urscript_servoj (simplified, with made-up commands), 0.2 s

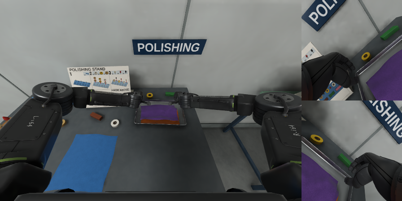R joints 82 40 -113 95 20 -51 96, 619 -180 88, 25 -1 -97, 97 -3 25, 20, tips 13 23 104, 18 55 105, 3 56 105, -11 56 102, -23 58 91. L joints 85 26 -115 92 24 -56 100, 614 69 98, 24 -1 -97, -97 3 -25, 20, tips 13 -23 104, 17 -56 105, 3 -56 105, -10 -56 102, -23 -57 92. Torso joints 810. Base. Head 0 48. Camera 134 -1 629, 67 0 -75, 0 -100 0
right: servoj([1.4369, 0.7066, -1.9778, 1.6561, 0.3432, -0.8824, 1.6767])
right: rq_move(192)
right: set_thumb([0.013, 0.023, 0.104])
right: set_index([0.018, 0.055, 0.105])
right: set_middle([0.003, 0.056, 0.105])
right: set_ring([-0.011, 0.056, 0.102])
right: set_little([-0.023, 0.058, 0.091])
left: servoj([1.4813, 0.4455, -2.0101, 1.6124, 0.4139, -0.9839, 1.7438])
left: rq_move(191)
left: set_thumb([0.013, -0.023, 0.104])
left: set_index([0.017, -0.056, 0.105])
left: set_middle([0.003, -0.056, 0.105])
left: set_ring([-0.010, -0.056, 0.102])
left: set_little([-0.023, -0.057, 0.092])
set_torso([0.810])
set_base([0.000, 0.000, 0.0000])
set_head([-0.0014, 0.8375])

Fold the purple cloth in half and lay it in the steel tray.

right: servoj([1.4343, 0.6984, -1.9783, 1.6384, 0.3494, -0.8725, 1.6726])
right: rq_move(191)
right: set_thumb([0.013, 0.022, 0.104])
right: set_index([0.018, 0.056, 0.105])
right: set_little([-0.024, 0.057, 0.092])
left: servoj([1.4779, 0.4394, -2.0104, 1.5950, 0.4195, -0.9731, 1.7385])
left: set_thumb([0.012, -0.023, 0.104])
left: set_index([0.017, -0.057, 0.105])
left: set_middle([0.004, -0.055, 0.105])
